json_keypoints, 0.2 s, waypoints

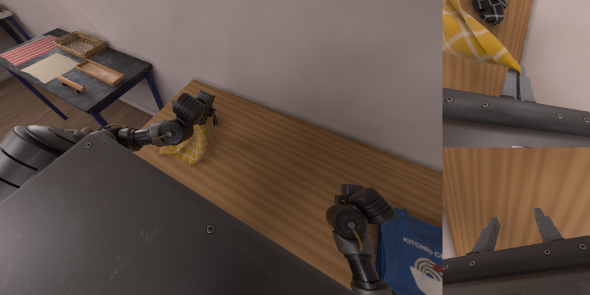R 504 -258 971, 42 -7 -91, -86 -35 -37, 59. L 522 342 1131, 73 19 -66, 67 -2 74, 2. Base. Head 31 57. Camera 109 36 1627, 46 28 -84, 52 -85 0
{"right": {"points": [453.4, -250.4, 1080.0, 537.8, -244.4, 986.1, 469.5, -272.3, 956.5]}, "left": {"points": [434.2, 319.3, 1210.0, 529.1, 341.6, 1139.2, 514.1, 342.0, 1122.7]}, "base": [0.0, 0.0, 0.000], "head": [0.549, 1.002]}

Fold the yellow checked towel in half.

{"right": {"points": [453.5, -250.3, 1080.0, 537.9, -244.3, 986.1, 469.6, -272.2, 956.6]}, "left": {"points": [443.1, 310.3, 1232.5, 544.2, 329.8, 1170.0, 531.7, 330.3, 1153.5]}, "base": [-0.2, 0.0, 0.000]}
